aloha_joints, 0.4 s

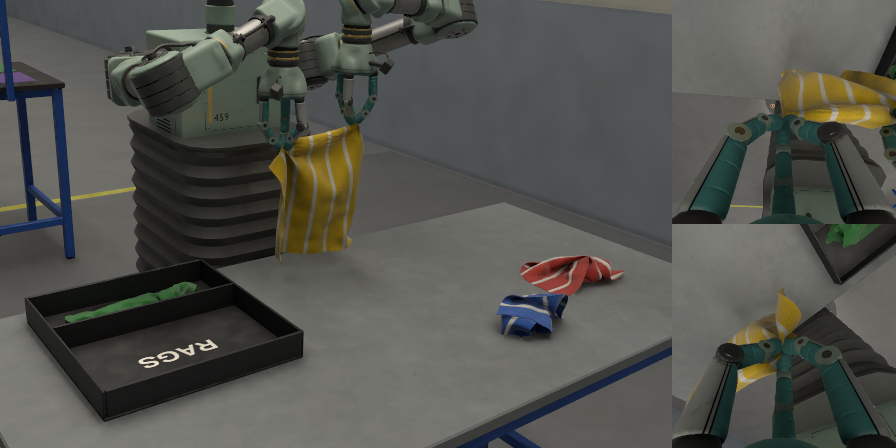R joints 96 18 -66 121 -125 139 34, 349 -42 280, 1 0 -100, -94 -34 -1, 1, tips 0 -10 145, 6 2 145, -7 4 146. L joints 116 35 -84 124 -99 117 -3, 347 127 314, 0 0 -100, 58 -82 0, 0, tips 0 7 146, 7 -5 147, -6 -4 147. Torso joints 395. Base. Camera 1593 -843 655, -75 57 -34, 59 81 4
[2.032, 0.614, -1.461, 2.165, -1.734, 2.037, -0.044, 0.00, 0.000, 0.007, 0.146, 0.007, -0.005, 0.147, -0.006, -0.004, 0.147, 1.683, 0.306, -1.157, 2.107, -2.178, 2.426, 0.596, 0.00, 0.000, -0.010, 0.145, 0.006, 0.002, 0.145, -0.007, 0.004, 0.146, 0.395, 0.000, 0.000, 0.000]

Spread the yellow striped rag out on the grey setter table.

[2.038, 0.603, -1.502, 2.102, -1.775, 2.040, -0.099, 0.23, 0.000, -0.018, 0.129, -0.024, 0.014, 0.120, 0.024, 0.014, 0.120, 1.704, 0.319, -1.199, 2.045, -2.194, 2.398, 0.530, 0.18, 0.000, 0.010, 0.131, -0.022, -0.013, 0.120, 0.023, -0.013, 0.120, 0.395, 0.000, 0.000, 0.000]
